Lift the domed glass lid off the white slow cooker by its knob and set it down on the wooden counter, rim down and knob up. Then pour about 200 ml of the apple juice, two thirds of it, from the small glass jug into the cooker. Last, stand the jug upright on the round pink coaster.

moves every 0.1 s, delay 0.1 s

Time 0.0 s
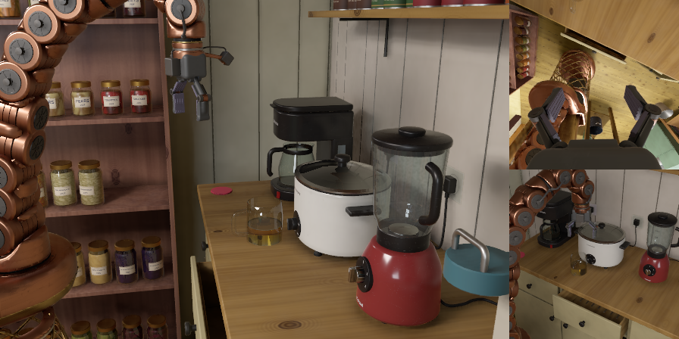C516 R468547524500600500557500418096e411488529

hold
R506500503500501498500
R514502509501502497496
R527505517502504494500
R539508523504507491496
R546510528504508490500
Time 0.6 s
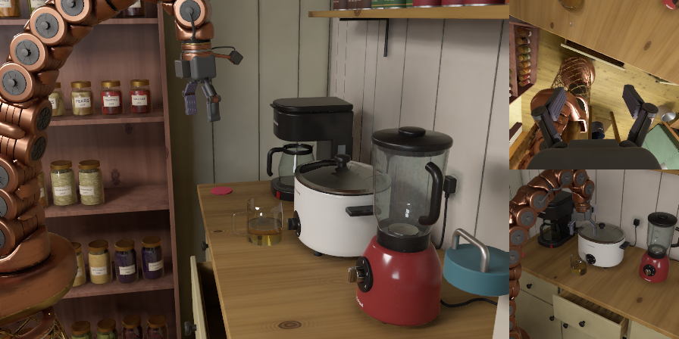C516 R478548530508600503552498415089e416490530

R549511530504508489496
R550510531504508488500
R549510530505509488496
R550511530505509488500
R550510531505508487497
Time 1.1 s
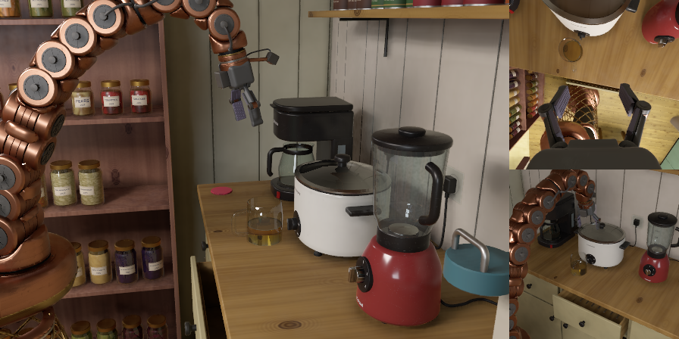C516 R505554545527596507537496407082e429498537

R549509530504508487500
R550511529504508488497
R550514530505508488500
R550514529505508488500
R549516527504508488500
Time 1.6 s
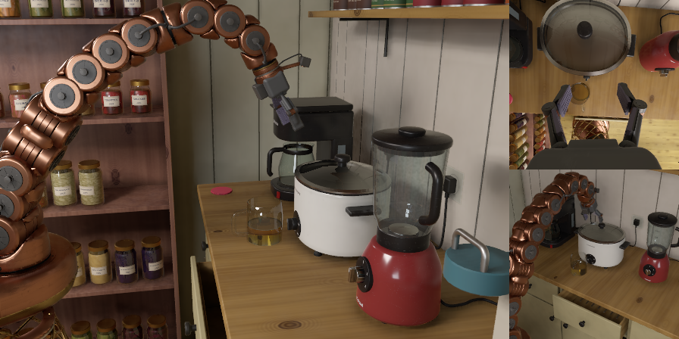C516 R531560561546588508523497403076e443509546

R548518526504508488496
R542522523504507490500
R537520518503505492500
R527518513502503494500
R518514508501502495500
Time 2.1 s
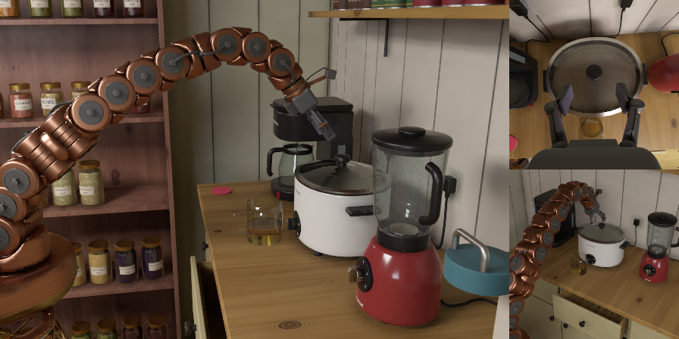C516 R551569572559581507512500401072e457524552

R509508504
hold
hold
R500500499
hold
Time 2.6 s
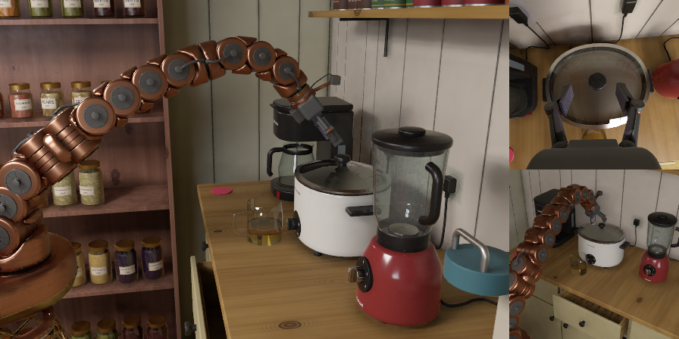C516 R554571573561579507511500401072e458526553

hold
R504508499500500500497
R508517499500500500492
R512526499
R513527499500500500495e513520498
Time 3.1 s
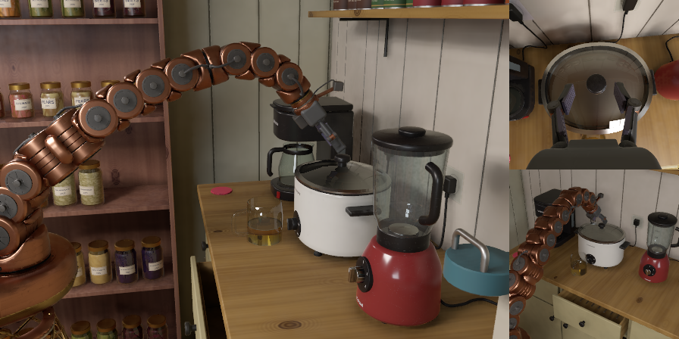C516 R558579572561579507511500401063e461530553

R511522500e510518497
R507515500
R503507501501500499500
hold
R500499500
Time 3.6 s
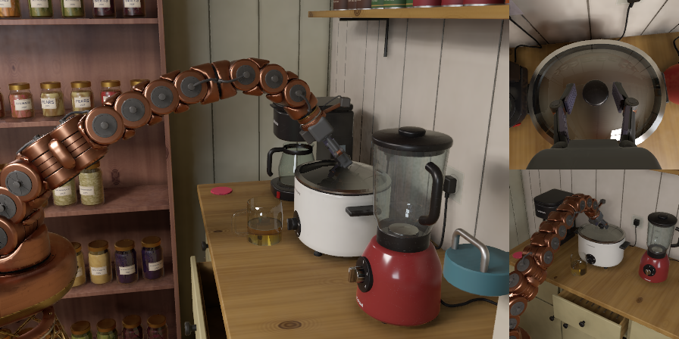C516 R560585572561579507511500401062e464535552

R500500500500500500460
R500500500500500500460
R500500500500500500460
R500500500500500500460
R500500500500500500460
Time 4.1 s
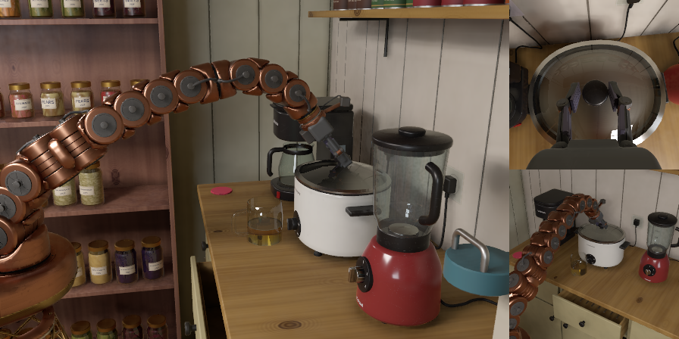C516 R560585572561579507511500401043e464535552

R499500501500500500490
R499500501500500500490
R500500501500500500490
R500500500
hold
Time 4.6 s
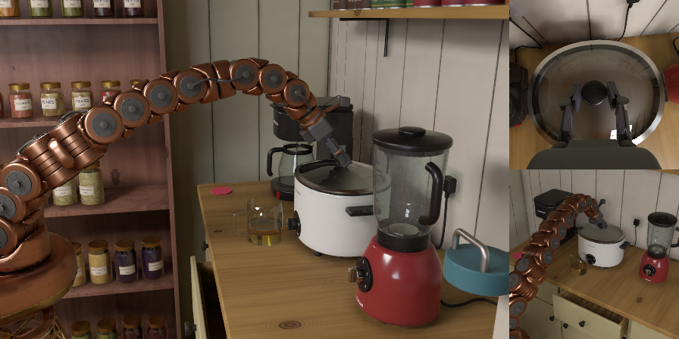C516 R560585572561579507511500401043e464535552

hold
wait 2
R500491500
R500483500
R500476500
R500476500
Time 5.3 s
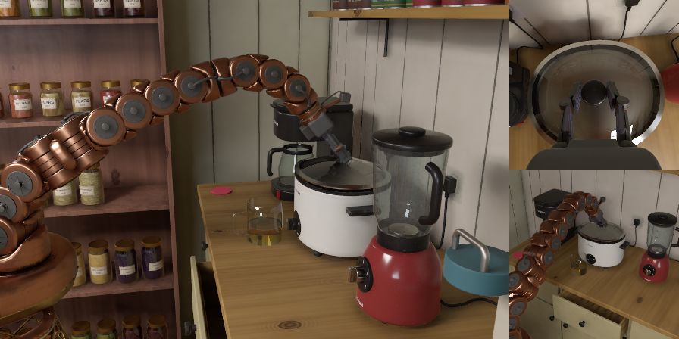C516 R560580572561579507511500401042e464535552

R499484500
hold
hold
R493497494
R484496488
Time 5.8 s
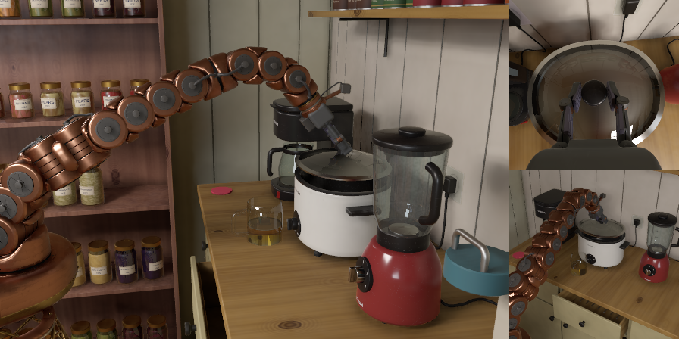C516 R559576571562578507511500401042e463533551

R476495482
R472497480
R469498477
R466497475
R465497472
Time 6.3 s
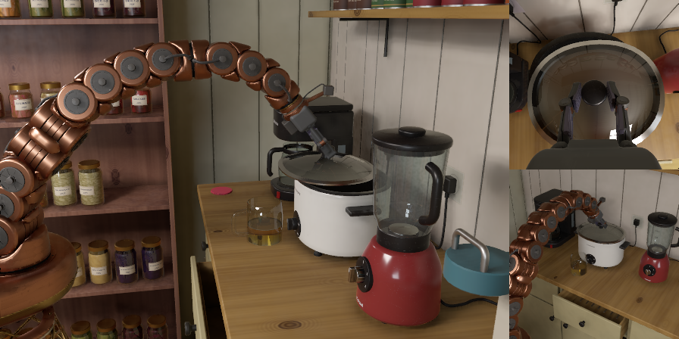C516 R545576560562578507511501401042e447517548

R462497469
R459497467e464479486
R457497464e463481483
R456499463e464482478
R458502463e467485473
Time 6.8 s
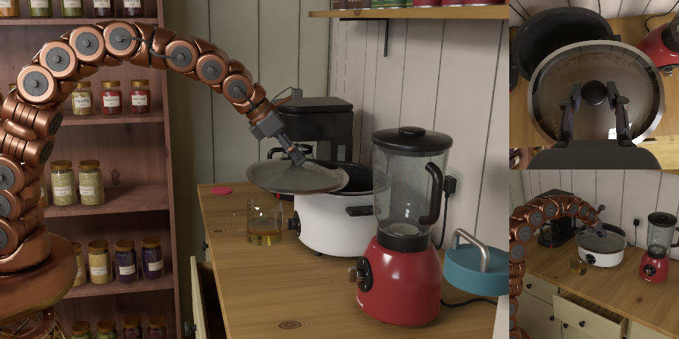C516 R521576541562578507511501401042e427506538

R461504461
R467511458
R476516456
R492527460
R510535466
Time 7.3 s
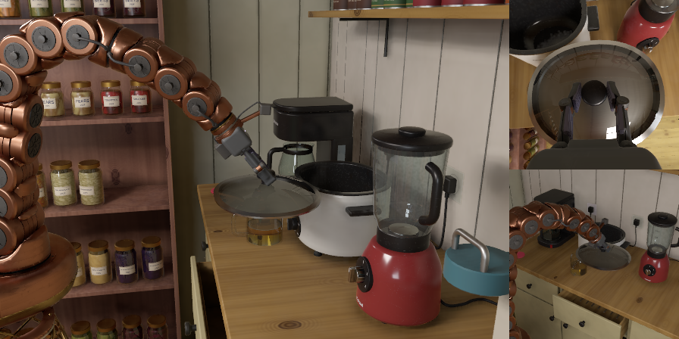C516 R509585520562578507511501401042e417505520

R520544475
R518549482
R513549489
R508550492
R505545495
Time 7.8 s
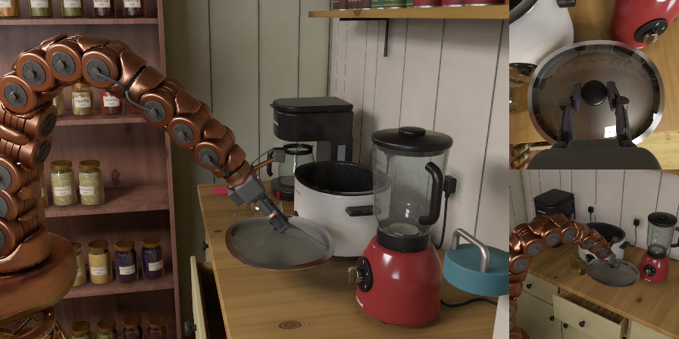C516 R517609514562578507511500401042e432520510

R502541497
R502532498
R500526498
R500519498
R500514499
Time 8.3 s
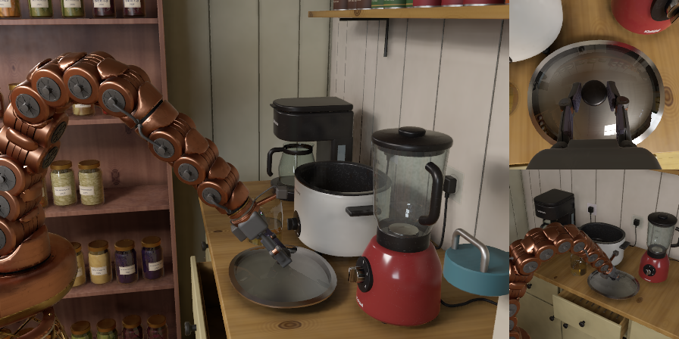C516 R517626513562578507511500401042e439531506

R499507500
R499502500
hold
hold
R500502500500500501523
hold
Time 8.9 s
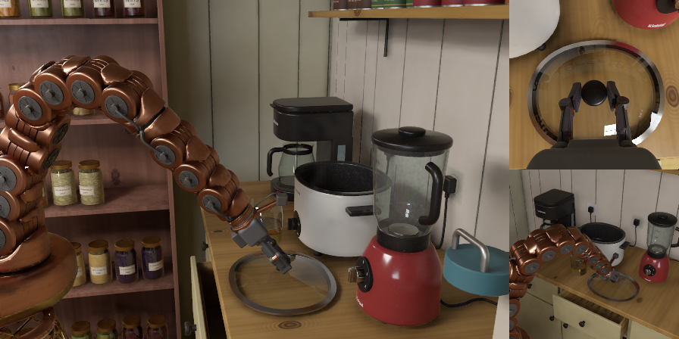C516 R517628513562579507511500401043e439533505

hold
hold
hold
hold
hold
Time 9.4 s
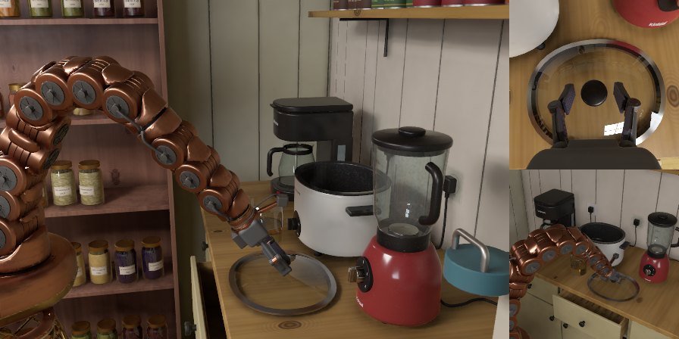C516 R517628513561579507511500401066e440533506

hold
R497492500499499500500
R494482500
R490469504499497502500
R488462509498495504495
R490460520496492505500
R493464532495490506491
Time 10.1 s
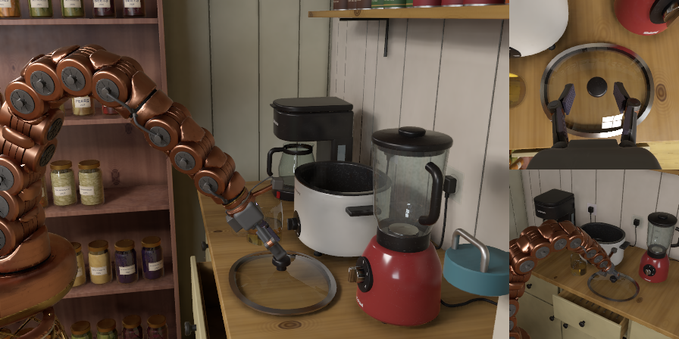C516 R513615515558581508516498401061e432521512

R497471542495488507500
R499475546495487507491
R500481549495487507500
R502486551494488507492
R502496551495488508500
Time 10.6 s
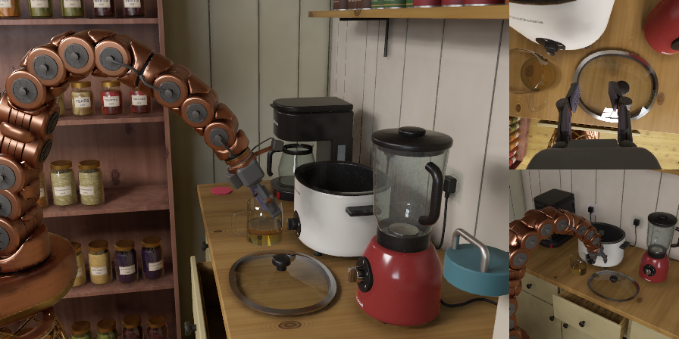C516 R511601541544589510539491408045e432513531

R501505548495488507496
R501513538497491505500
R500517529498493503500
R501515518499496502500
R500511511499498501500
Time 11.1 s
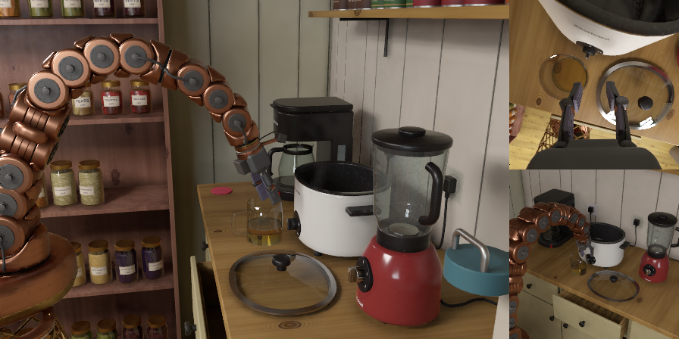C516 R512607559535593510553489416041e439517544

R500506504
R500502501
hold
hold
R503507500500500500494
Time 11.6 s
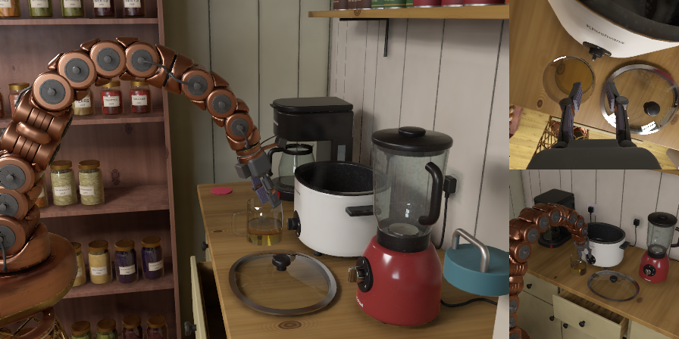C516 R512609560534593510554489416041e440518546

R507515501500500500488
R509522502
R509523502500500500490
R507519502
R505514501
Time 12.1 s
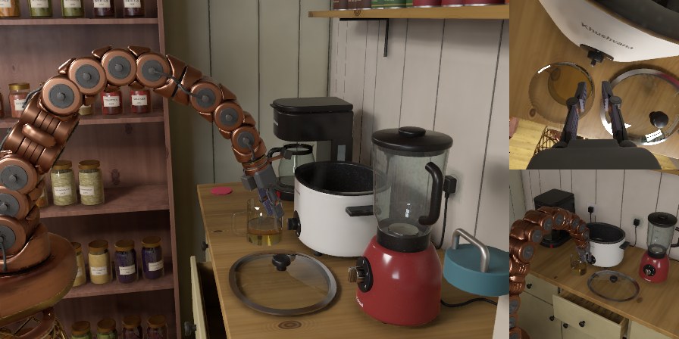C516 R516619561534594510554489416026e446525546

R502507501
hold
R500499500500500500474
hold
hold
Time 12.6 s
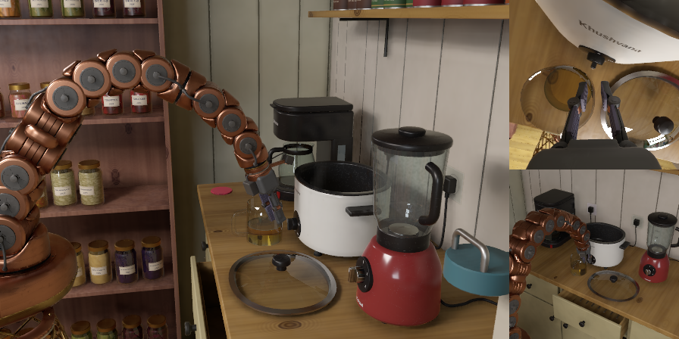C516 R516620561534594510554490416016e447526547

hold
hold
hold
hold
hold
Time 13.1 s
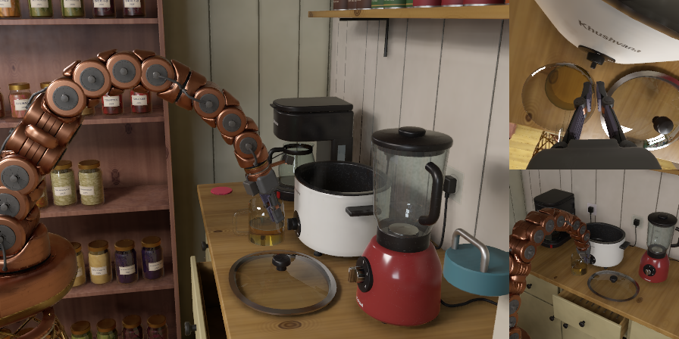C516 R516620561534594510554489416008e447526547

hold
hold
R499495500501500500500
R498490500
R497481500
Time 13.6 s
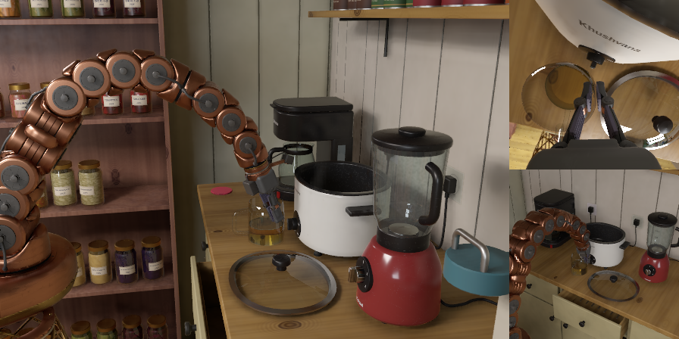C516 R516619561534593510554489416007e446525547

R496477499
R496478499
R497484499
R499491500
hold
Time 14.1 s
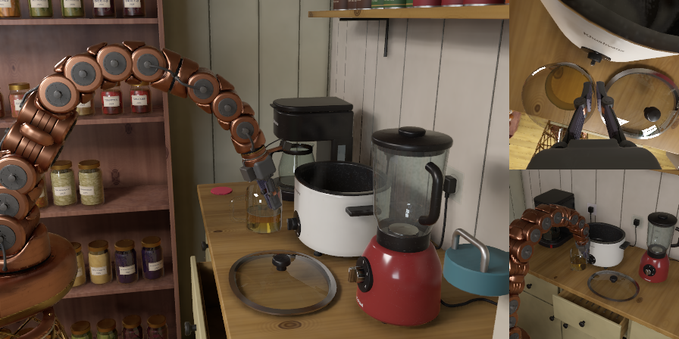C516 R515610561534593510554489416007e442520546

hold
hold
R498489500500499500500
R497477501499499499500
R496462502497498498500
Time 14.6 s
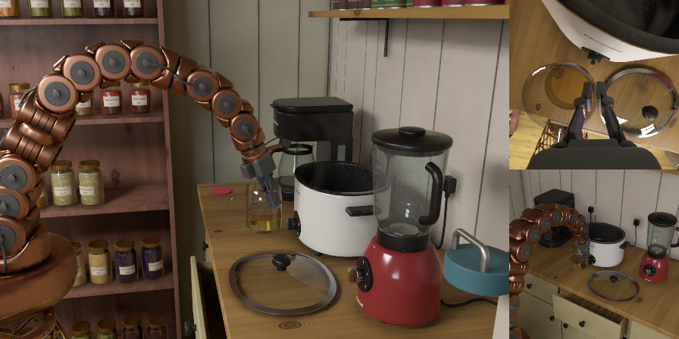C516 R514606561535593509554488417007e440517546

R496453502494497496500
R498446503491496494500
R500444505489496492500
R505444507489495491500
R511446507488495490500
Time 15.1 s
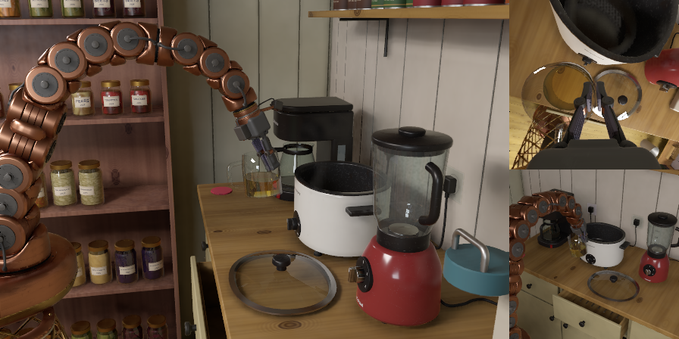C516 R514579563545589496558468425007e428507555

R522451508488495490500
R532457510488495489500
R543470511488495488500
R549481512488495487500
R553491513487495487500
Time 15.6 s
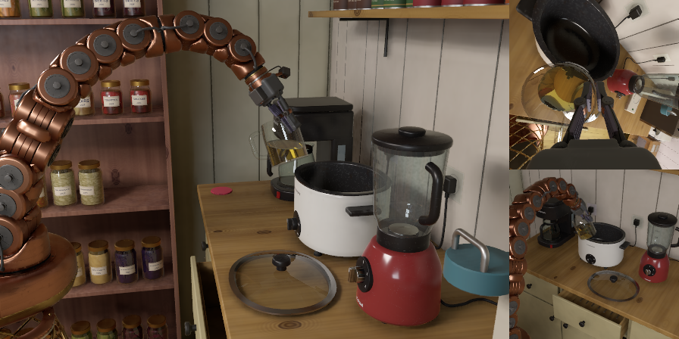C516 R535559569564574480554438443007e435511564

R553496513487495486500
R551508512487495486500e533546508
R545519511488496486500e529549507
R531529510488497486500
R516532510487499486500
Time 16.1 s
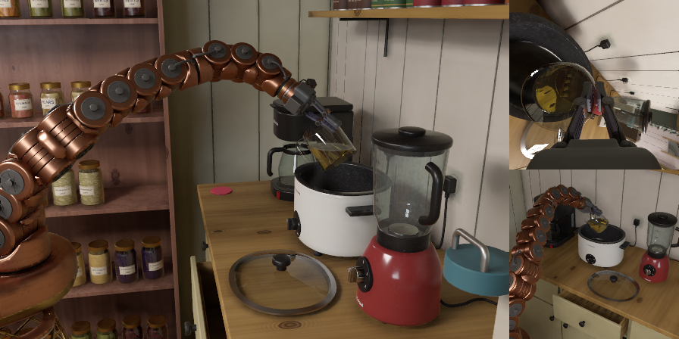C516 R557568575581550469538415463007e450534570

R504526506487500487500
R500518505489499489500
R496508504491499491500
R495503504493500493500
R495500503494501494500e494509509
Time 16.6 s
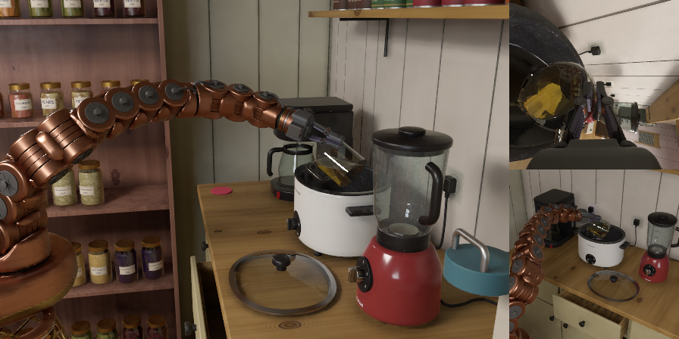C516 R557575577588530463523405478007e447547576

R496499503495500494500e494506509
R496499503495500495500e495505509
R496498503495500495500e496506508
R496499504495500495500e495507507
R496499503495500495500e496508506
